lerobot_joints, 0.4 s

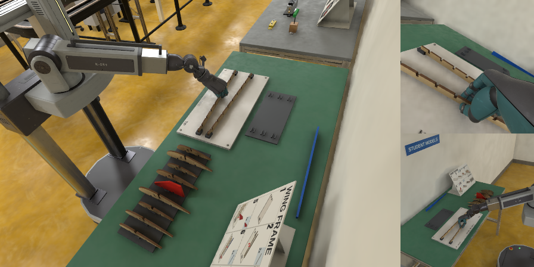R joints -30 76 84 -14 -39 44, 630 337 19, -1 23 -97, 100 -2 -1, 5, tips 14 36 122, 23 56 122, 6 57 122, -8 29 64, -18 31 57. Torso joints 714. Base. Camera 1014 -538 794, -36 57 -74, 90 41 -12
{"j1.pos": -30.5, "j2.pos": 75.6, "j3.pos": 84.1, "j4.pos": -14.0, "j5.pos": -39.0, "j6.pos": 44.5, "grip.pos": 6, "thumb_x.pos": 14.4, "thumb_y.pos": 36.2, "thumb_z.pos": 122.3, "index_x.pos": 23.3, "index_y.pos": 56.5, "index_z.pos": 121.6, "middle_x.pos": 5.8, "middle_y.pos": 56.9, "middle_z.pos": 122.4, "ring_x.pos": -8.1, "ring_y.pos": 28.7, "ring_z.pos": 64.3, "little_x.pos": -17.8, "little_y.pos": 31.1, "little_z.pos": 56.6, "t1.pos": 713.9, "forward.pos": 0.0, "left.pos": 0.0, "turn_left.pos": 0.0}

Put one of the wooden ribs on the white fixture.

{"j1.pos": -30.3, "j2.pos": 77.0, "j3.pos": 80.2, "j4.pos": -13.5, "j5.pos": -40.4, "j6.pos": 43.7, "grip.pos": 19, "thumb_x.pos": 15.3, "thumb_y.pos": 34.1, "thumb_z.pos": 122.1, "index_x.pos": 23.3, "index_y.pos": 61.2, "index_z.pos": 122.2, "middle_x.pos": 5.8, "middle_y.pos": 60.6, "middle_z.pos": 122.4, "ring_x.pos": -8.6, "ring_y.pos": 29.7, "ring_z.pos": 74.0, "little_x.pos": -17.5, "little_y.pos": 31.0, "little_z.pos": 66.6, "t1.pos": 713.9, "forward.pos": -0.1, "left.pos": 0.1, "turn_left.pos": 0.0}
